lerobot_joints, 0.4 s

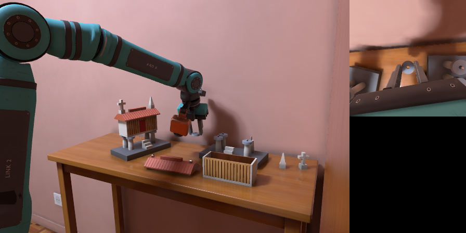R joints -37 6 103 11 53 149, 608 457 74, 15 31 -94, 89 -45 0, 32. Camera 448 -567 349, 7 98 -20, 100 -8 -4
{"j1.pos": -37.1, "j2.pos": 6.1, "j3.pos": 103.3, "j4.pos": 10.9, "j5.pos": 52.8, "j6.pos": 148.9, "grip.pos": 29}

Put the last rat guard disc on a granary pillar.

{"j1.pos": -28.7, "j2.pos": 8.7, "j3.pos": 95.7, "j4.pos": 15.3, "j5.pos": 61.3, "j6.pos": 132.3, "grip.pos": 25}
